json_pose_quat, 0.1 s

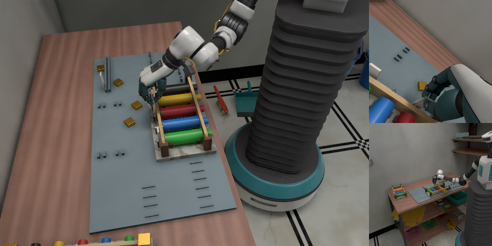R 523 -459 939, 4 -7 -100, 54 -84 8, 0, tips 14 40 124, 24 53 125, 6 54 125, -10 43 56, -22 42 51. Base. Camera 1183 -110 1621, -64 -23 -73, -34 94 -1
{"arm": {"position": [0.523, -0.459, 0.939], "rotation": [0.041, 0.958, 0.283, 0.011], "gripper": 0.000, "thumb": [0.014, 0.040, 0.124], "index": [0.024, 0.053, 0.125], "middle": [0.006, 0.054, 0.125], "ring": [-0.010, 0.043, 0.056], "little": [-0.022, 0.042, 0.051]}, "base": [0.000, 0.000, 0.000]}

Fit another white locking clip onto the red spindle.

{"arm": {"position": [0.521, -0.459, 0.930], "rotation": [0.037, 0.958, 0.283, 0.008], "thumb": [0.015, 0.060, 0.115], "index": [0.022, 0.045, 0.121], "middle": [0.006, 0.043, 0.119], "ring": [-0.011, 0.042, 0.056], "little": [-0.021, 0.041, 0.051]}}
